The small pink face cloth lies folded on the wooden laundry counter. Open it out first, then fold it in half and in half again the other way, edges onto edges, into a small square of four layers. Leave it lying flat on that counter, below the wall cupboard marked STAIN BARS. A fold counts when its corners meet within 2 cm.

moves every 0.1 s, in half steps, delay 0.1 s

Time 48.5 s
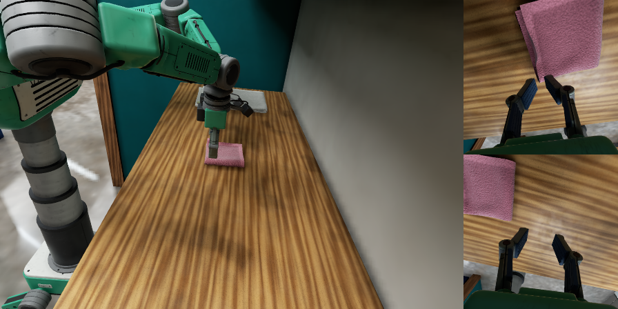C533 R497596404500600505499505400042e446517340 L494609455500600500499500400015e451529525

R493492468492500500500
R496494487
hold
hold
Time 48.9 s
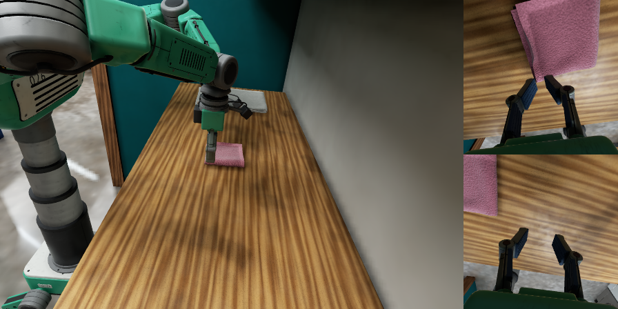C533 R496595398500600500499500400042e444514336 L494609455500600500499500400015e451529524

hold
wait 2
R497498503 L499498501
hold
hold
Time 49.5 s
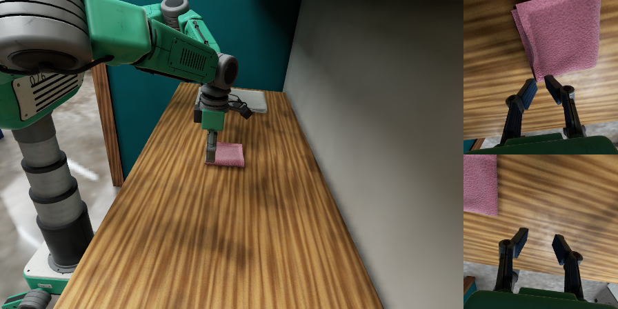C533 R496595398500600500499500400042e444514336 L494609455500600500499500400015e451529524

hold
L499514490
L498532482
R499498499 L498542482
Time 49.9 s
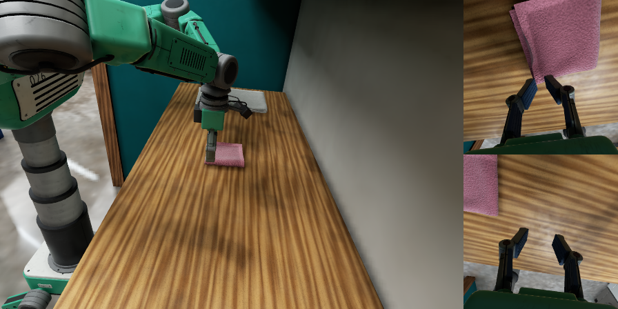C533 R496595399500600500499500400042e444514336 L494610454500600500499500400015e452529523

L499538490
L497536494
L497532497e506526494
L499518499e504520496
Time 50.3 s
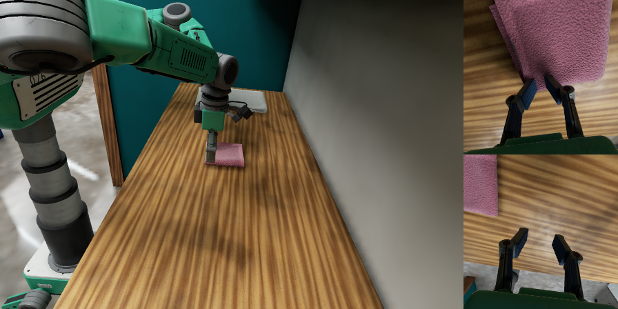C533 R496595398500600500499500400042e444514336 L494619451500600500499500400015e453534519

L497506500e503512497
Le503512497
hold
hold
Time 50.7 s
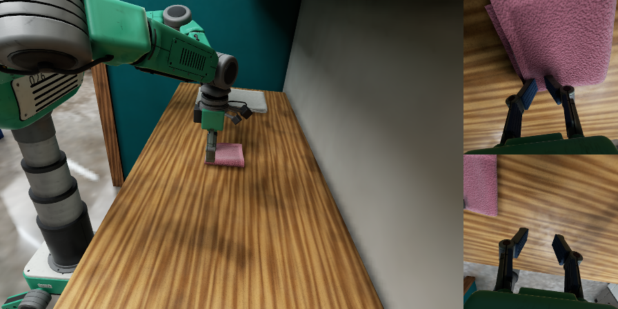C533 R496595398500600500499500400042e444514336 L494621451500600500499500400015e454535519

L497480500500500500524
L499456504
L507438524
L516432547e486478537
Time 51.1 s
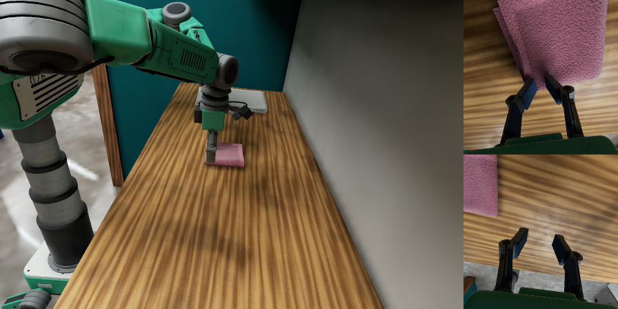C533 R496595398500600500499500400042e444514336 L494618451500600500499500400015e453533520

L525442572
L530458586
L533468592
L535468590e482502547
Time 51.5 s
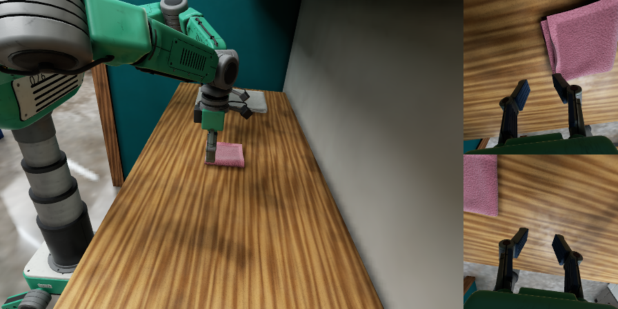C533 R496595398500600500499500400042e444514336 L499606465500600500499500400040e449528530

L532468587e485506541
L529470582e486504534
L523476562e490502521
L514482542e496504510
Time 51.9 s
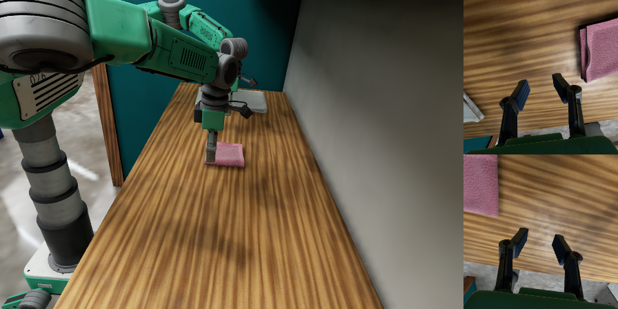C533 R496595399500600500499500400042e444514336 L507600485500600499499499400040e445528540

L506488520
hold
hold
hold
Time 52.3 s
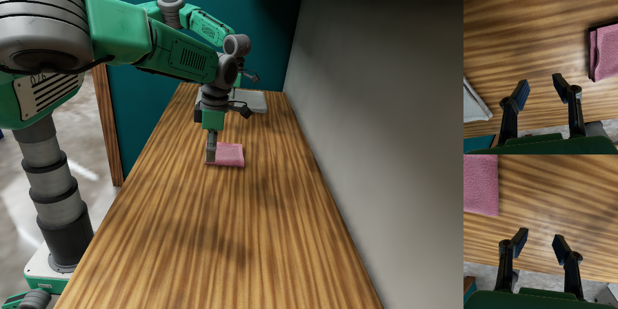C533 R496595399500600500499500400042e444514336 L509598490500600500499500400040e444528542

hold
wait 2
L499496496
hold
hold
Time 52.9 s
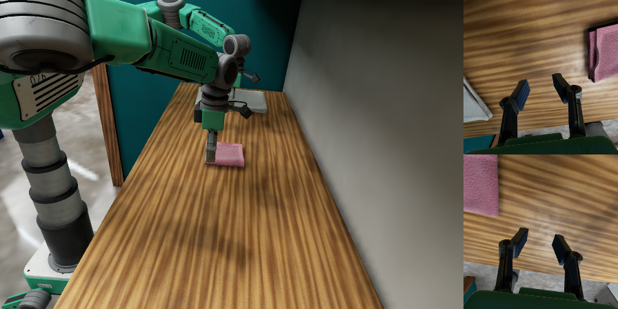C533 R496595399500600500499500400042e444514336 L509598489500600500499500400040e444528542

hold
hold
hold
hold
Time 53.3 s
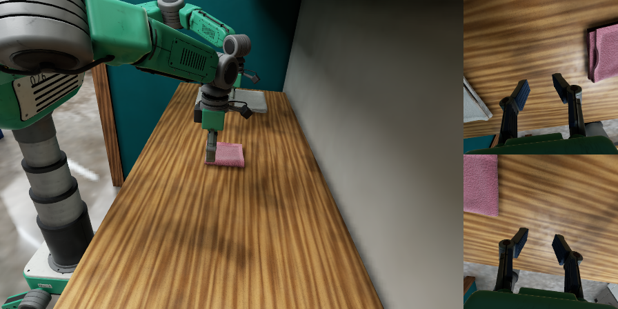C533 R496595399500600500499500400042e444514336 L509598489500600500499500400039e444528542

hold
hold
hold
hold
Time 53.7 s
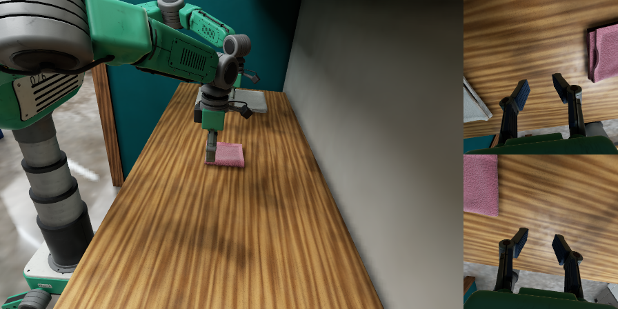C533 R496595399500600500499500400042e444514336 L509598489500600500499500400039e444528542

done
